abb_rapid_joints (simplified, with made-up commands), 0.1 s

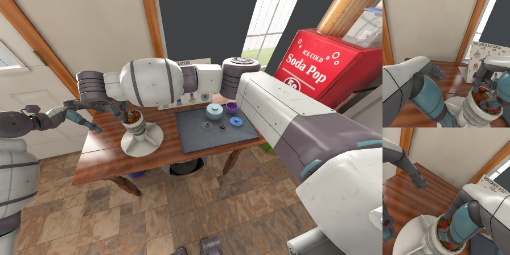R joints 106 14 -87 101 42 -93 91, 712 157 958, 1 0 -100, 99 -10 1, 13, tips 23 35 153, 23 82 155, 9 54 83. L joints 43 37 0 108 68 -71 32, 723 267 959, 0 -70 -71, -100 -1 0, 119, tips 21 14 152, 30 -130 154, 6 -130 154. Torso joints 452. Base. Head -17 51. Camera 203 -23 1402, 60 -19 -78, -30 -95 0
T_ROB_R: MoveAbsJ [105.6,13.8,-87.5,101.3,42.4,-93.4,91.0], v10, fine, tool0;
T_ROB_R: g_MoveTo 12.8;
T_ROB_R: Set_thumb [22.6,34.8,153.2];
T_ROB_R: Set_index [22.9,81.7,155.0];
T_ROB_R: Set_middle [8.6,54.3,83.2];
T_ROB_L: MoveAbsJ [43.3,36.7,-0.2,107.7,67.7,-71.5,31.6], v10, fine, tool0;
T_ROB_L: g_MoveTo 119.0;
T_ROB_L: Set_thumb [21.4,13.6,151.9];
T_ROB_L: Set_index [29.9,-129.6,153.6];
T_ROB_L: Set_middle [5.8,-130.2,154.5];
Set_torso [451.6];
Set_base [0.0,0.0,0.0];
Set_head [-17.4,51.3];

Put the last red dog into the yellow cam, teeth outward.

T_ROB_R: MoveAbsJ [106.5,13.8,-86.3,101.6,43.4,-94.5,90.4], v150, fine, tool0;
T_ROB_R: g_MoveTo 12.5;
T_ROB_R: Set_thumb [21.6,35.8,153.2];
T_ROB_R: Set_index [22.9,81.3,155.1];
T_ROB_R: Set_middle [8.6,54.3,86.2];
T_ROB_L: Set_thumb [21.3,13.5,151.9];
T_ROB_L: Set_middle [5.8,-130.1,154.5];
